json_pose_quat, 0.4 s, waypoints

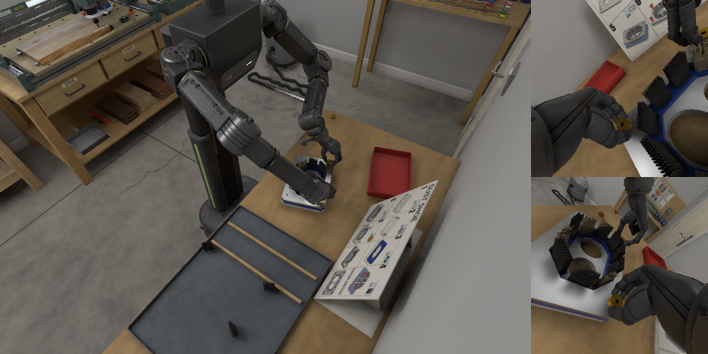R 546 -105 904, 0 0 -100, -2 100 0, 17, tips 12 24 104, 20 53 105, 5 54 105, -8 36 47, -18 35 43. L 482 76 904, 1 1 -100, -98 -17 -1, 17, tips 12 -24 104, 20 -53 105, 5 -53 105, -9 -35 47, -18 -35 43. Base. Camera 823 -736 1873, -41 48 -78, 80 59 -5
{"right": {"position": [0.546, -0.105, 0.904], "rotation": [0.000, 0.009, -1.000, 0.000], "gripper": 0.017, "thumb": [0.012, 0.024, 0.104], "index": [0.020, 0.053, 0.105], "middle": [0.005, 0.054, 0.105], "ring": [-0.008, 0.036, 0.047], "little": [-0.018, 0.035, 0.043]}, "left": {"position": [0.482, 0.076, 0.904], "rotation": [0.008, -0.766, 0.643, -0.001], "gripper": 0.017, "thumb": [0.012, -0.024, 0.104], "index": [0.020, -0.053, 0.105], "middle": [0.005, -0.053, 0.105], "ring": [-0.009, -0.035, 0.047], "little": [-0.018, -0.035, 0.043]}, "base": [0.000, 0.000, 0.000]}

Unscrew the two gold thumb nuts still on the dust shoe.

{"right": {"position": [0.546, -0.106, 0.904], "gripper": 0.002, "thumb": [0.012, 0.040, 0.099], "index": [0.019, 0.045, 0.103], "middle": [0.005, 0.046, 0.102], "ring": [-0.008, 0.037, 0.046]}, "left": {"rotation": [0.008, -0.765, 0.644, 0.002], "gripper": 0.002, "thumb": [0.017, -0.040, 0.099], "index": [0.018, -0.045, 0.102], "middle": [0.005, -0.047, 0.102]}}
